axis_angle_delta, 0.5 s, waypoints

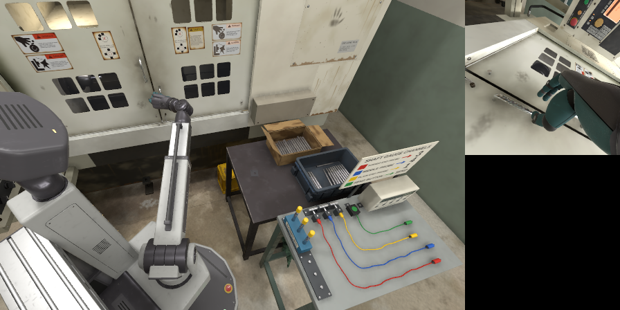R 545 600 317, 58 79 -21, -81 59 0, 32, tips 15 24 122, 24 71 123, 6 71 123, -8 32 78, -18 32 71. Base. Camera -13 -293 1020, 53 38 -76, 61 -79 3

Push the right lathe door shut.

position: 3.4 3.2 -3.9; rotation: -0.81 0.58 -0.03 2.9; gripper: 3.2; thumb: 0.0 0.1 0.0; index: 0.0 0.0 0.0; middle: 0.0 0.1 0.0; ring: 0.0 0.0 -0.1; little: 0.1 0.0 0.0
base: 0.0 0.0 0.0
